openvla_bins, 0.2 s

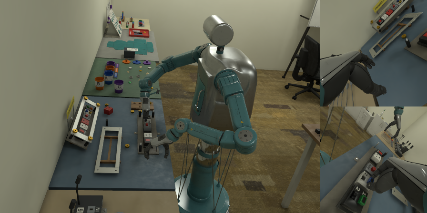R -92 77 1816, -10 87 48, 4 49 -87, 4, tips 15 34 124, 15 62 126, 6 45 63. L -16 243 1409, -9 87 49, 99 5 10, 73, tips 15 -3 124, 21 -91 126, 4 -91 125. Base. Camera 1023, 9 -87 -49

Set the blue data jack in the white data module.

127 127 127 128 128 128 18 128 126 128 128 130 128 128 128 128 128 128 128 128 128 128 193 128 128 128 128 128 128 128 128 128 128 128 128
